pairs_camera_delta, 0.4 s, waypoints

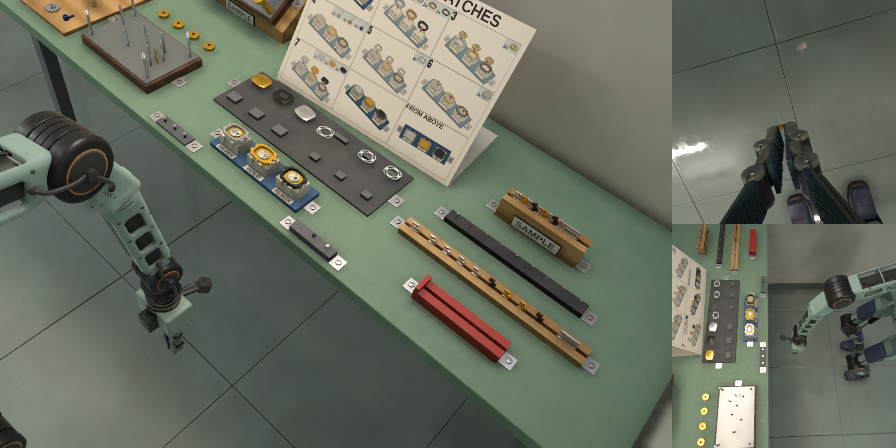R -342 251 1271, -11 62 78, 74 58 -36, 5. Base. Camera 1616, 11 -62 -78

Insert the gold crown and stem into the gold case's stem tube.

position x=+19 y=-91 z=-115 rotation rx=+0.1 ry=+0.0 rz=+0.0 grip=-5
